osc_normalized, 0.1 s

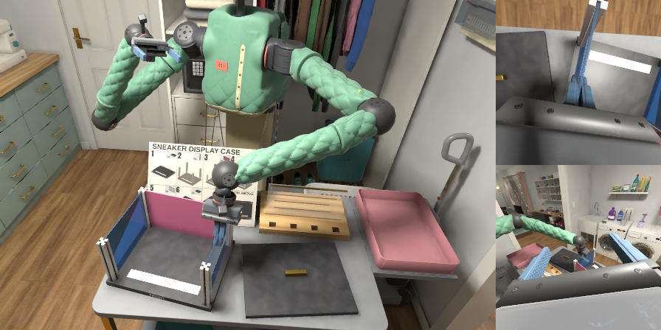R 575 -63 1402, 55 84 -7, 83 -52 20, 110. L 871 283 988, 39 5 -92, 14 -99 0, 4. Base. Camera 1466 571 1767, -76 -27 -59, -37 93 5

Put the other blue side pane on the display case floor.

[0.000, 0.000, 0.000, 0.000, 0.000, 0.000, -1.00, 0.000, 0.000, 0.000, 0.000, 0.000, 0.000, 0.53, 0.000, 0.000, 0.000]
